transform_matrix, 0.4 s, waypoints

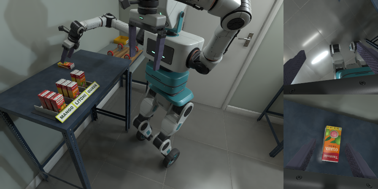R 502 -537 72, 30 -40 -86, -80 -60 0, 73. L 412 157 312, 0 0 -100, 0 -100 0, 128. Base. Camera 799 561 573, -55 -57 -61, -75 66 6
right matrix: 0.515 -0.802 0.302 0.502 -0.693 -0.597 -0.404 -0.537 0.504 -0.002 -0.864 0.072; gripper: 0.073
left matrix: 1.000 0.001 0.001 0.412 0.001 -1.000 -0.001 0.157 0.001 0.001 -1.000 0.312; gripper: 0.128
base: 0.000 0.000 0.000

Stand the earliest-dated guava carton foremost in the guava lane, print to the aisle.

right matrix: 0.518 -0.802 0.298 0.500 -0.693 -0.598 -0.403 -0.542 0.501 0.003 -0.865 0.021
